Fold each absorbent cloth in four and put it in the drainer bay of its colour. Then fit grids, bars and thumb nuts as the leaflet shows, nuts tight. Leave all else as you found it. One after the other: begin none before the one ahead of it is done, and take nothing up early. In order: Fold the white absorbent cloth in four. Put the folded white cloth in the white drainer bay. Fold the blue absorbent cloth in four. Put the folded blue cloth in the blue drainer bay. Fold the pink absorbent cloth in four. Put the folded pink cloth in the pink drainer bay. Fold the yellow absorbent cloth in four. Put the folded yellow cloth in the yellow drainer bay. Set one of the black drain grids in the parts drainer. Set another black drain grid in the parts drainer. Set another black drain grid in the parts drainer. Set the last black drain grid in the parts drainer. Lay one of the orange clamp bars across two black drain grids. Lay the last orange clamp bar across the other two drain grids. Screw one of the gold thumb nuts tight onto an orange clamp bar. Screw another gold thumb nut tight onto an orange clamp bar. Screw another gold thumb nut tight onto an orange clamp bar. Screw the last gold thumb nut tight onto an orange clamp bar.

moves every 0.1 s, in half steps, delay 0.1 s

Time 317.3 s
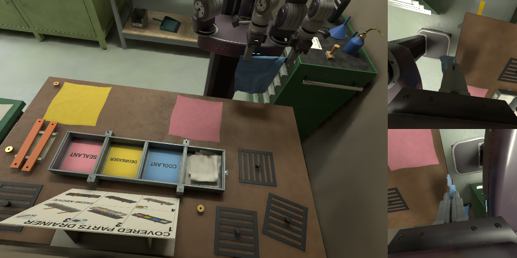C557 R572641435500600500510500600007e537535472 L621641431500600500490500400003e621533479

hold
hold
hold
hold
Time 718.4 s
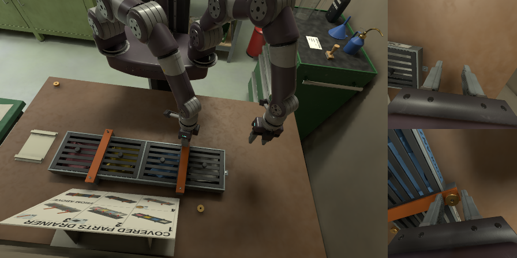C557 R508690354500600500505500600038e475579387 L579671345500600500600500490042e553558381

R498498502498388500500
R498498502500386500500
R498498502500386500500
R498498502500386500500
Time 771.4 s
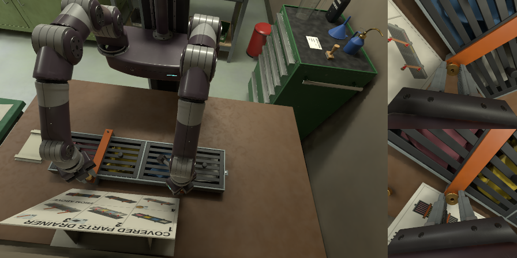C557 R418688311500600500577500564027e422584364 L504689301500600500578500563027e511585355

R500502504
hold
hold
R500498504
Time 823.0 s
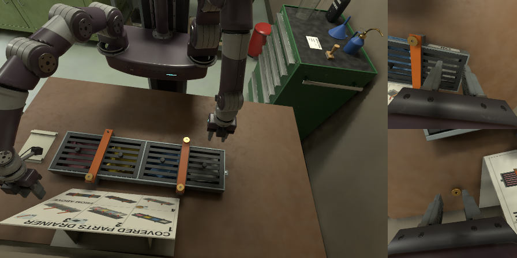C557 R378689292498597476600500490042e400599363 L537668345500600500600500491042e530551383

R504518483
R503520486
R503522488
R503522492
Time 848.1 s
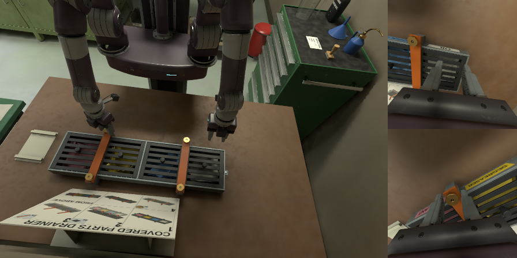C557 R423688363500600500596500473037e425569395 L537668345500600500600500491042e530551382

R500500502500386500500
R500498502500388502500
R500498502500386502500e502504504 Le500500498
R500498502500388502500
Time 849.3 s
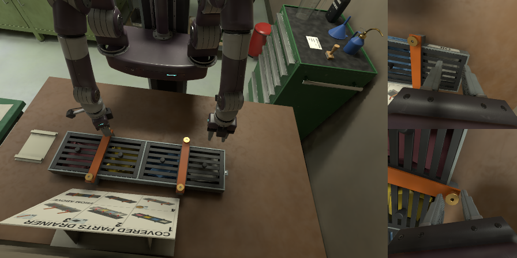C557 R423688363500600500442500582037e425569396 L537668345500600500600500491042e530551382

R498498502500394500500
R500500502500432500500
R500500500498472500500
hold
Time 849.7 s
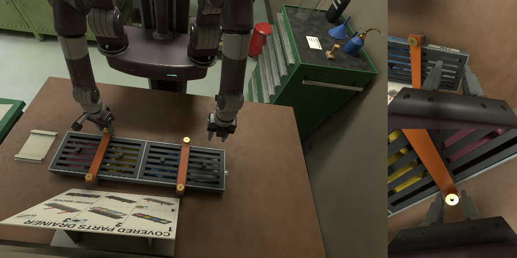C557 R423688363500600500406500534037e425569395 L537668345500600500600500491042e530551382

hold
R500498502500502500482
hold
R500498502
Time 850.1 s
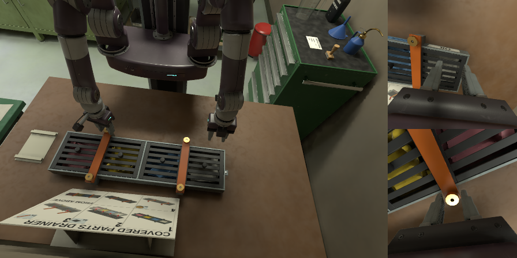C557 R423688363500600500406500533027e425569395 L537668345500600500600500491042e530551382

hold
R500498502500500500490
R500498502500500500490
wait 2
R500498502500508500500
R500498502500546500500
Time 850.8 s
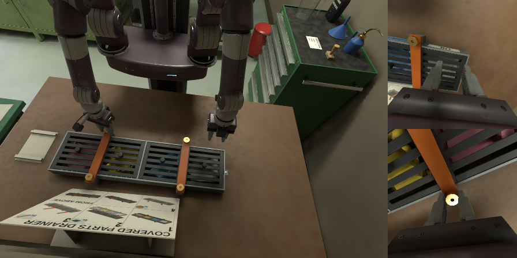C557 R423688363500600500406500535027e425569395 L537668345500600500600500491042e530551382

R500498502500586500500
R500498502500608500500
R500498502500614498500
R500498502500614498500
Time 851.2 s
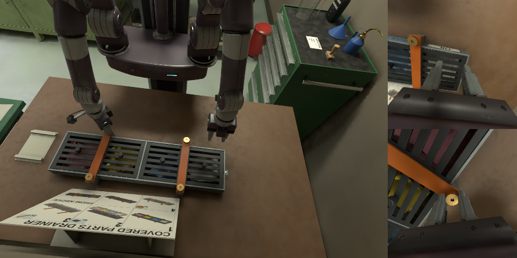C557 R423688363500600500452500588027e425569395 L537668345500600500600500491042e530551382

R500498502500612500500
R500498502500614500500
R500498502498614498500
R500498502498614498500
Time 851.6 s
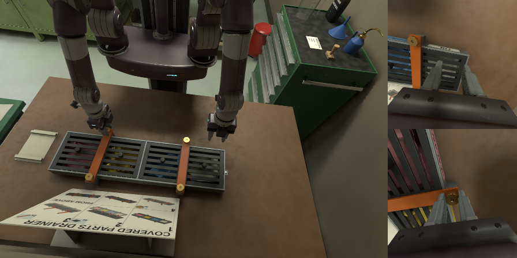C557 R423688363500600500532500595027e425568394 L537668345500600500600500491042e530551382

R500498502500612500500
R500498502500614500500
R500498502500614498500
R500498502500614498500
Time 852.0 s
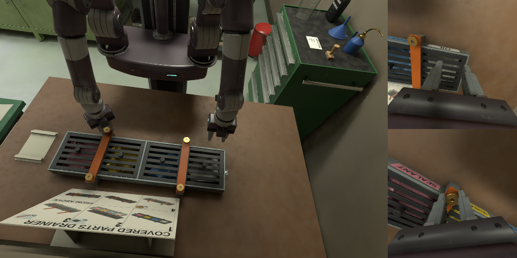C557 R423688363500600500591500542027e425568394 L537668345500600500600500491042e530551382

R500498502500614498500
R500498502500612498500
R500498502500612498500
R500498502498614500500
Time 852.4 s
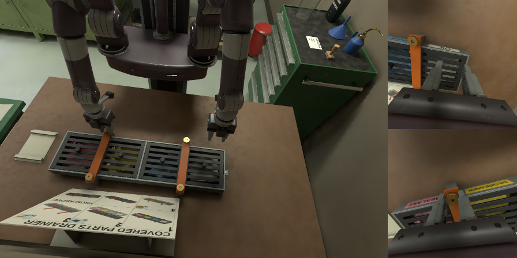C557 R423688363500600500592500461027e425568393 L537668345500600500600500491042e530551382

R500498502498612500500
R500498502500614498500
R500498502500612498500
R500498502498614498500
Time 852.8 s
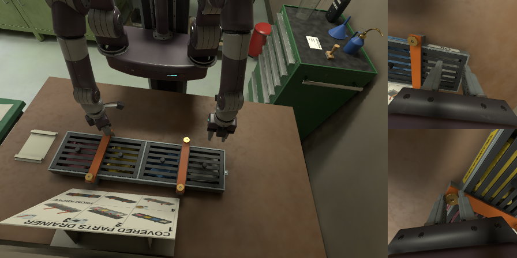C557 R423688363500600501535501406027e425568393 L537668345500600500600500491042e530551382

R500498502498614500500
R500498502498614500500
R500498502498614498500
R500498502498612498500
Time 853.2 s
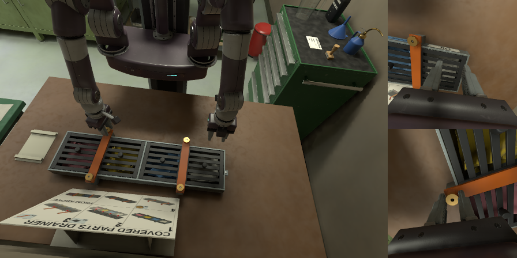C557 R423688363500600500455500411027e425568393 L537668345500600500600500491042e530551382

R500498502500612500500
R500498502500612500500
R500498502500606500500
R500498502500568500500
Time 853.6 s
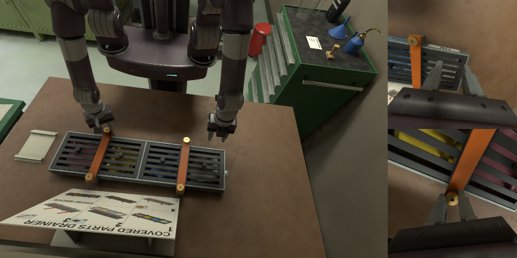C557 R423688363500600500404500471027e425567392 L537668345500600500600500491042e530551382

R500498502500526500500
hold
hold
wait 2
R500498502500500500515
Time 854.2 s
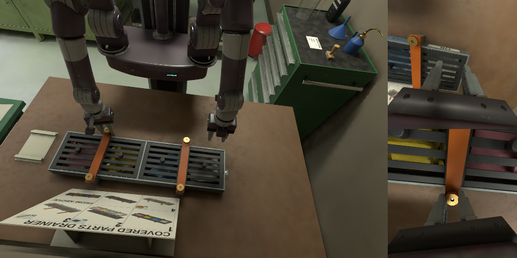C557 R423688363500600501402500482027e425567392 L537668345500600500600500491042e530551382

R500498502500500500511
hold
hold
R498500502498492500500
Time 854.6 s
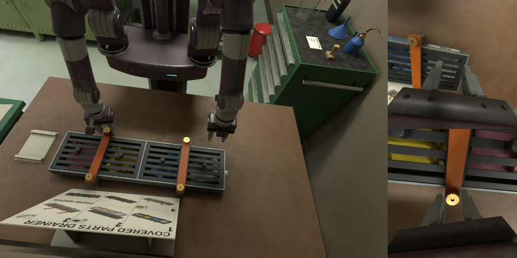C557 R423688363500600501402500482038e425567392 L537668345500600500600500491042e530551382

R498500502498454500500
R500498502500414500500
R500498502502392500500
R500498502500386500500
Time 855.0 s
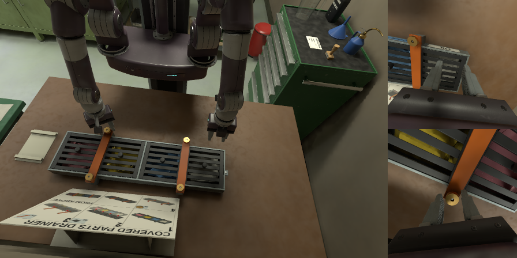C557 R423688363500600500423500436038e425567392 L537668345500600500600500491042e530551382

R500498502500386500500
R500498502500386500500
R498500502500388500500
R498500502500386500500
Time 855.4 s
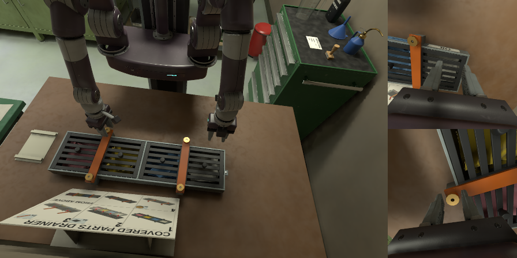C557 R423688363500600500496500400038e424567392 L537668345500600500600500491042e530551382

R500498502500388502500
R500498502500386502500e503502506 Le500500498
R500498502500388500500
R500498502500386500500
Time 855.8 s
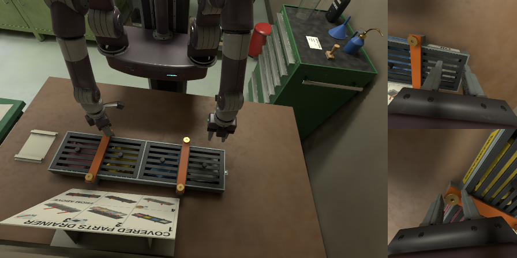C557 R423688363500600500570500429038e425567392 L537668345500600500600500491042e530551382

R500498502500386500500
R498500502500386502500
R498500502500388502500
R500498502500388500500
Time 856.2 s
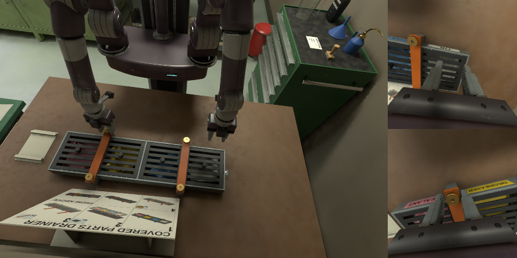C557 R423688363500600500600500503038e425567392 L537668345500600500600500491042e530551382

R500498502500386500500
R500498502500386502500e500504504 Le500500498
R500498502500386502500
R500498502500388502500
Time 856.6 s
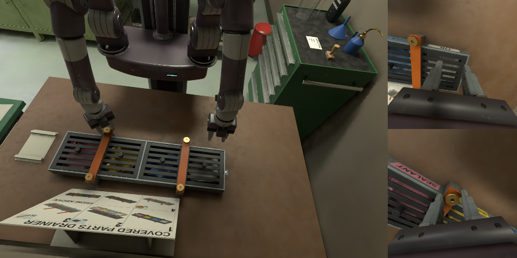C557 R423688363500600500565500576038e425567392 L537668345500600500600500491042e530551382

R498500502500388500500
R498500502500386500500
R500498502500386500500
R500498502500386502500
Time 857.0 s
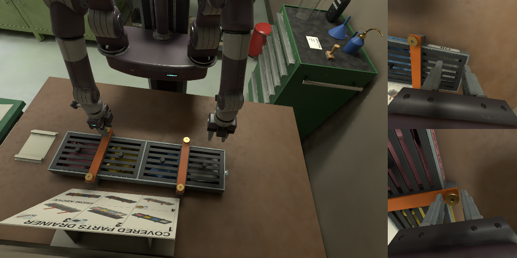C557 R423688363500600500489500599038e424567392 L537668345500600500600500491042e530551382

R500498502500388502500
R500498502500388500500e501504506 Le500500498
R500498502500386500500
R498498502498396500500
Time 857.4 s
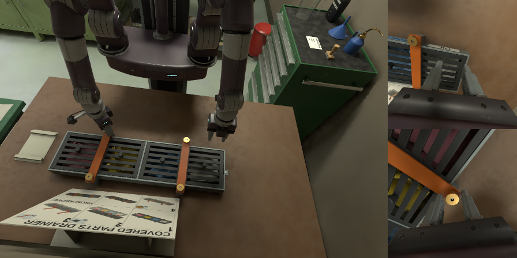C557 R423688363500600500420500560038e425567392 L537668345500600500600500491042e530551382

R498500502500432500500
R500500502500476500500
hold
R500498500500500500481
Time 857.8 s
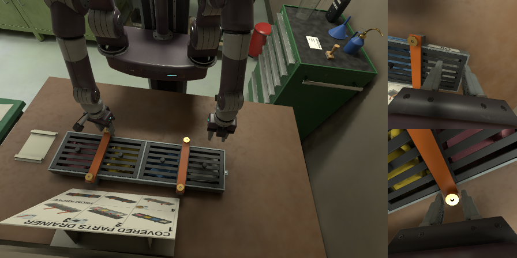C557 R423688363500600500406500533038e425567392 L537668345500600500600500491042e530551382

R498498502500500500500
hold
hold
R500498502500500500490
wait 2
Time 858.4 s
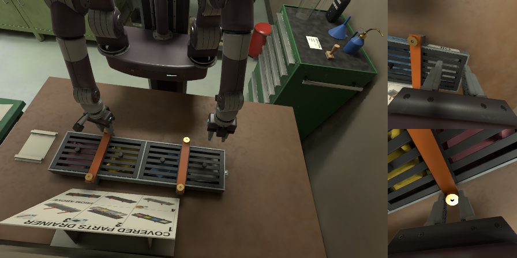C557 R423688363500600500406500533027e425567392 L537668345500600500600500491042e530551382

hold
R500498502500508500500
R500498502498546500500
R500498502498588500500
R500498502500608498500
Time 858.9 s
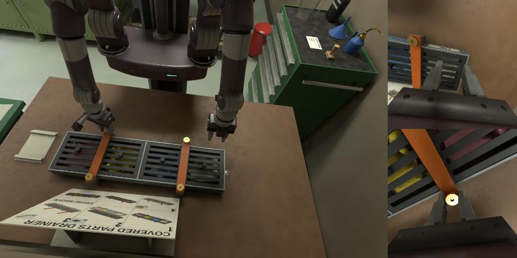C557 R423688363500600500415500553027e425567392 L537668345500600500600500491042e530551382

R500498502500612498500
R498498502500614498500
R498498502500614500500
R498498502500614500500
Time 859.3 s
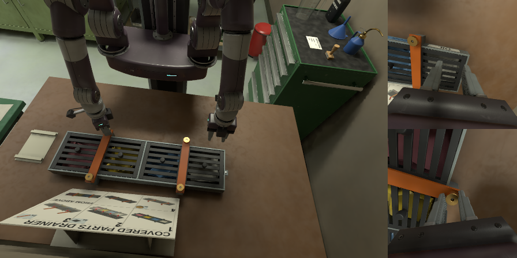C557 R423688363500600500481500598027e424567392 L537668345500600500600500491042e530551382

R498498502500612500500
R498498502500612498500
R498498502498614498500
R498498502500614500500e501502506 Le500500498
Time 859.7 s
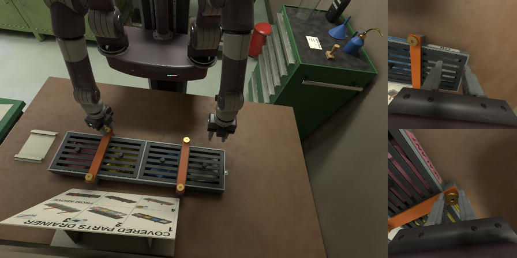C557 R423688363500600500558500581027e424567392 L537668345500600500600500491042e530551382

R500498502500614500500
R500498502500612500500
R500498502500614498500
R500498502500612498500
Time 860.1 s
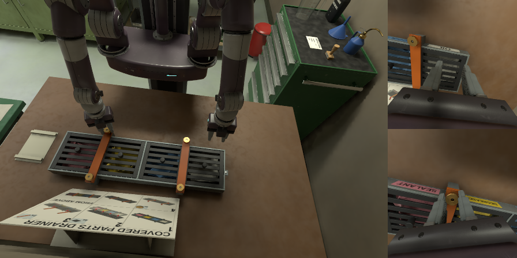C557 R423688363500600500599500512027e425567392 L537668345500600500600500491042e530551382

R500498502500614498500
R500498502498614500500
R500498502498614500500
R500498502500612498500
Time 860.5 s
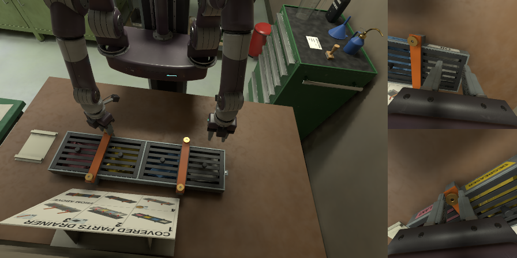C557 R423688363499600500576501435027e425567392 L537668345500600500600500491042e530551382

R500498502500614498500
R500498502498614498500
R500498502498612500500
R500498502498612500500e501504506 Le500500498
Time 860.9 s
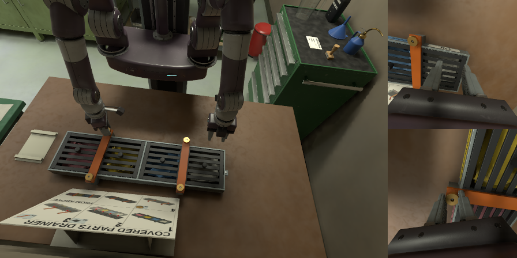C557 R423688363500600500505500400027e425567391 L537668345500600500600500491042e530551382

R500498502500614498500
R500498502498612498500
R500498502498614500500
R500498502500614500500
